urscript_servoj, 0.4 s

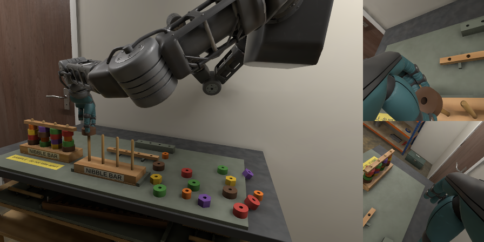R joints 33 24 -28 129 21 -112 39, 483 -147 403, 0 0 -100, 100 0 0, 96, tips 15 -12 123, 21 106 124, 4 106 125, -13 107 122. L joints 44 27 -50 75 64 -65 -30, 596 122 176, -7 8 -99, -50 86 11, 41, tips 15 -18 124, 24 -74 126, 6 -74 125, -10 -42 56. Torso joints 730. Base. Camera 94 735 400, 24 -94 -23, -96 -26 7
servoj([0.5751, 0.4231, -0.4883, 2.2434, 0.3617, -1.9471, 0.6881]) # right
rq_move(0) # right
set_thumb([0.015, -0.012, 0.123]) # right
set_index([0.021, 0.106, 0.124]) # right
set_middle([0.004, 0.106, 0.125]) # right
set_ring([-0.013, 0.107, 0.122]) # right
servoj([0.7729, 0.4757, -0.8792, 1.3138, 1.1178, -1.1267, -0.5209]) # left
rq_move(147) # left
set_thumb([0.015, -0.018, 0.124]) # left
set_index([0.024, -0.074, 0.126]) # left
set_middle([0.006, -0.074, 0.125]) # left
set_ring([-0.010, -0.042, 0.056]) # left
set_torso([0.730])
set_base([0.000, 0.000, 0.0000])

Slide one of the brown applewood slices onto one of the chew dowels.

servoj([0.7262, 0.4141, -0.8925, 1.1570, 1.1136, -1.0174, -0.6325]) # left
rq_move(185) # left
set_thumb([0.017, -0.040, 0.120]) # left
set_index([0.023, -0.061, 0.123]) # left
set_middle([0.006, -0.063, 0.122]) # left
